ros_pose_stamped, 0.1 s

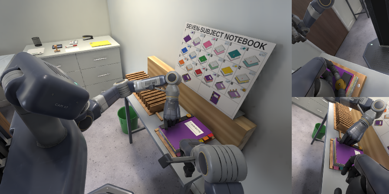R 369 -147 115, 0 0 -100, 46 89 0, 19, tips 17 24 106, 17 70 108, 6 44 74, -10 41 66, -21 39 60. L 454 72 45, 0 0 -100, 59 81 0, 10, tips 16 -29 107, 18 -63 108, 6 -45 62, -10 -43 56, -22 -42 51. Base. Camera 133 -320 594, 37 71 -60, 88 -47 -1
right_pose: {position: {x: 0.3686, y: -0.1473, z: 0.1148}, orientation: {x: 0.237, y: 0.972, z: -0.001, w: 0.002}}
right_gripper: {position: 0.0186}
right_thumb: {thumb_x: 0.0172, thumb_y: 0.0236, thumb_z: 0.1065}
right_index: {index_x: 0.0173, index_y: 0.0704, index_z: 0.1077}
right_middle: {middle_x: 0.0063, middle_y: 0.0438, middle_z: 0.0739}
right_ring: {ring_x: -0.0098, ring_y: 0.0406, ring_z: 0.0659}
right_little: {little_x: -0.0212, little_y: 0.0387, little_z: 0.0597}
left_pose: {position: {x: 0.4539, y: 0.0718, z: 0.0448}, orientation: {x: -0.309, y: -0.951, z: 0.001, w: 0.001}}
left_gripper: {position: 0.0101}
left_thumb: {thumb_x: 0.0163, thumb_y: -0.0289, thumb_z: 0.1072}
left_index: {index_x: 0.0181, index_y: -0.0631, index_z: 0.1084}
left_middle: {middle_x: 0.0063, middle_y: -0.0448, middle_z: 0.0625}
left_ring: {ring_x: -0.0097, ring_y: -0.0429, ring_z: 0.0558}
left_little: {little_x: -0.0220, little_y: -0.0416, little_z: 0.0508}
base: {forward: 0.0000, left: 0.0000, turn_left: 0.000}

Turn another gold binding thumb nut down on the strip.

right_pose: {position: {x: 0.3687, y: -0.1473, z: 0.1147}, orientation: {x: 0.237, y: 0.972, z: -0.001, w: 0.002}}
right_gripper: {position: 0.0184}
right_thumb: {thumb_x: 0.0172, thumb_y: 0.0237, thumb_z: 0.1064}
right_index: {index_x: 0.0172, index_y: 0.0705, index_z: 0.1076}
right_middle: {middle_x: 0.0063, middle_y: 0.0438, middle_z: 0.0740}
right_little: {little_x: -0.0209, little_y: 0.0386, little_z: 0.0597}
left_pose: {position: {x: 0.4541, y: 0.0726, z: 0.0443}, orientation: {x: -0.276, y: -0.961, z: 0.001, w: 0.002}}
left_gripper: {position: 0.0141}
left_thumb: {thumb_x: 0.0163, thumb_y: -0.0259, thumb_z: 0.1072}
left_index: {index_x: 0.0191, index_y: -0.0671, index_z: 0.1084}
left_middle: {middle_x: 0.0064, middle_y: -0.0444, middle_z: 0.0627}
left_ring: {ring_x: -0.0097, ring_y: -0.0421, ring_z: 0.0567}
left_little: {little_x: -0.0214, little_y: -0.0408, little_z: 0.0515}
